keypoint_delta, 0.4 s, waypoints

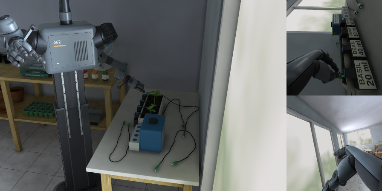R -406 326 992, 76 47 -45, -24 -44 -87, 96, tips 17 -13 122, 29 106 123, 6 107 125, -18 107 121. L 8 870 1912, 82 57 9, -30 29 91, 0, tips 17 -39 123, 24 -54 125, 6 -43 72, -13 -40 65. Base. Camera 997, 0 43 90, 100 -1 0

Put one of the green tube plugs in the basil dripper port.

R499499501 L505490502490513500493511492t500506500i501495500m500500502r500500502 B500500500
